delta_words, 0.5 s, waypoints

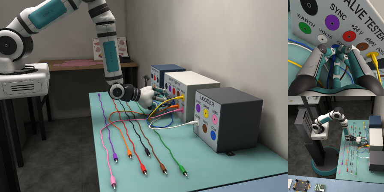R 110 336 1002, 92 31 24, 15 29 -94, 4, tips 0 -8 142, 9 -3 142, 4 7 142, -5 12 144, -12 -8 144. Base. Camera 393, 0 29 96, 100 1 0

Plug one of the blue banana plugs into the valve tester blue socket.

R right 6 up 2 away 1 tipnear 1 cw 1 tipleft 4 open 23t500523481i469510470m481473468r520467465l535518465 B500499500
